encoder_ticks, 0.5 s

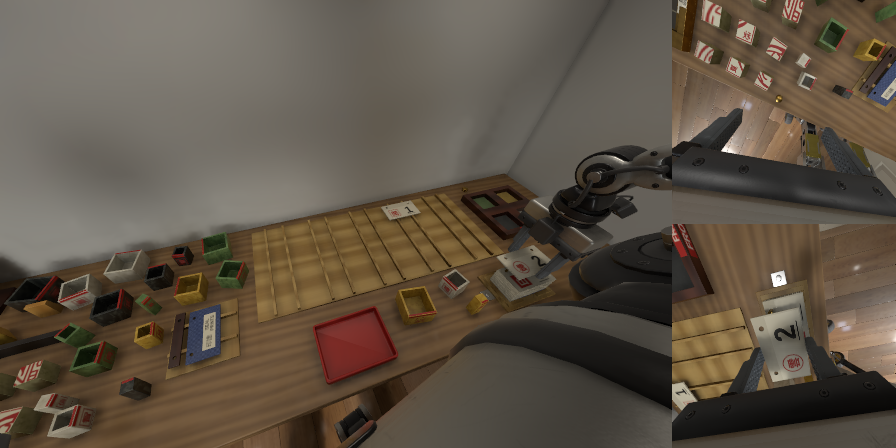R joints 45 126 -84 119 -81 51 -86, 159 -528 92, 0 0 -100, -97 22 0, 57. L joints 89 85 -89 134 90 -90 49, 299 312 154, 0 0 -100, 0 -100 0, 110. Torso joints 411. Base. Head -31 45. Camera 109 -42 487, 61 -36 -71, -52 -86 0
2563,3484,1094,3405,1128,2627,1071,57,3060,3014,1030,3574,3067,1028,2608,110,411,0,0,2048,1694,2561

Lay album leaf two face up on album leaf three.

2565,3490,1057,3388,1130,2601,1034,54,3060,3015,1030,3574,3067,1028,2608,110,411,0,0,2048,1695,2561
